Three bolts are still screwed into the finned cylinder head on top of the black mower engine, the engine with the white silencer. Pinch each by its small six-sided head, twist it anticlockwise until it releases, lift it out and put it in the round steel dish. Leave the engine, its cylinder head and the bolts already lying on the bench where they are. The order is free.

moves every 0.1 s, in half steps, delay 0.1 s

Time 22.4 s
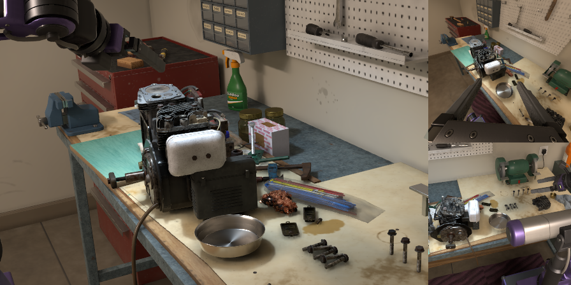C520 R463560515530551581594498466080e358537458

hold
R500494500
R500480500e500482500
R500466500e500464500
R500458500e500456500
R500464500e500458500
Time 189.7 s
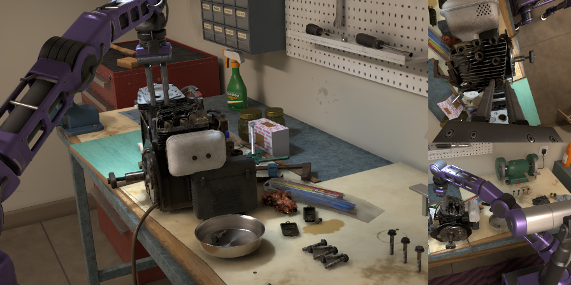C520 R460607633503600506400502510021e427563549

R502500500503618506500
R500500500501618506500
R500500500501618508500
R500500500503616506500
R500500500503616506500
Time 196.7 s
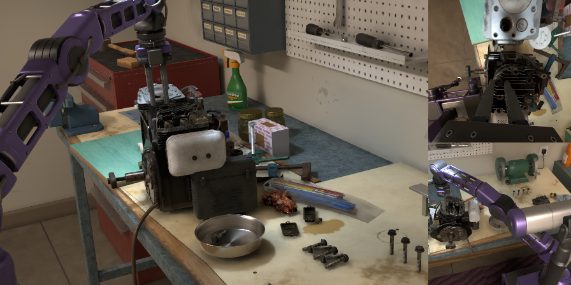C520 R460607632503600506599496515020e423562551

R500502500498476500500
R500502500498434498500
R500502500499400494500
R500502500499386492500
R502502500499382494500
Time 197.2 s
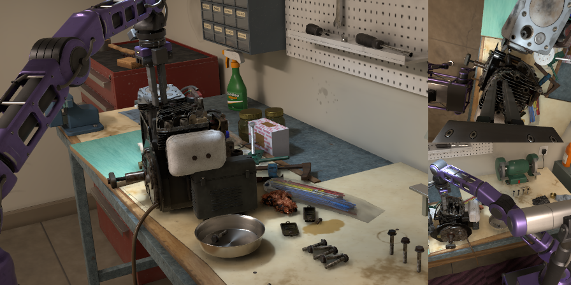C520 R460607632503600506578494562012e423563550

R502502500497382494500
R502502500497382492500
R502502500499382492500
R502502500499382494500
R502502500499382492500
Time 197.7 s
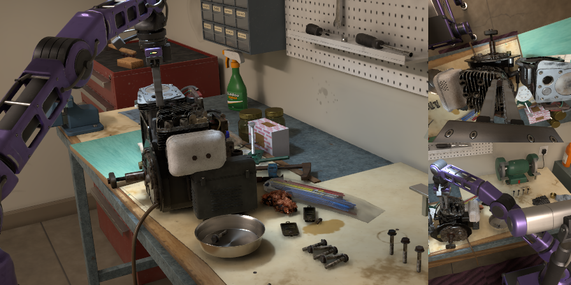C520 R460607632502600506480494598012e425563550

R502502500499382492500
R502502500499382492500
R502502500497384492500
R500502500497382492500
R500502500497382492500
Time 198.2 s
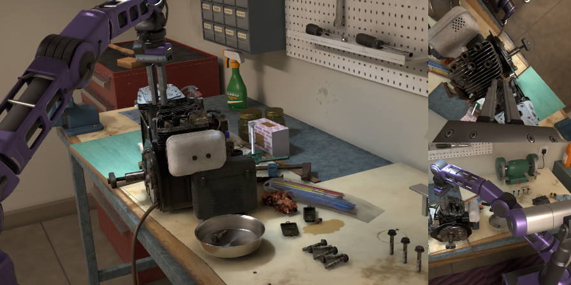C520 R460607632503600507404501527012e426562549

R500502500497382494500
R500502502497382494500
R500502502499382492500e512504497
R500502500499382492500
R500502500499382494500
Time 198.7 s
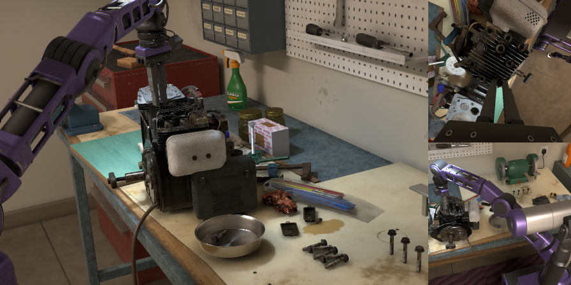C520 R460607632503600506432506427012e429564549

R500502500499382492500
R500500500499382492500
R500500500499384494500
R500500500499398494500
R500500500499420494500
